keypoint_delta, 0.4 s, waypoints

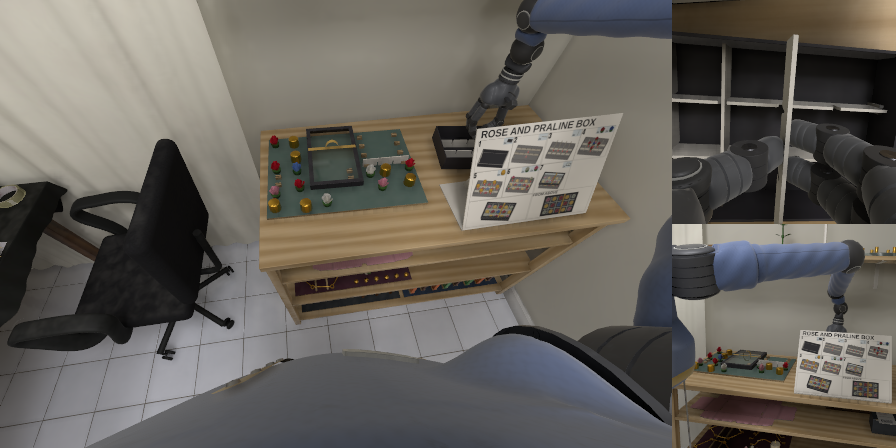R 497 619 790, -9 99 -6, -100 -9 -1, 0, tips 0 -10 176, 15 10 177, -15 9 178. Base. Head -6 57. Camera 717, 0 84 55, 100 0 0

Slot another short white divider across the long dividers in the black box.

R502509503501500499492498499t500526484i500480490m500479490 B500500500 E501500
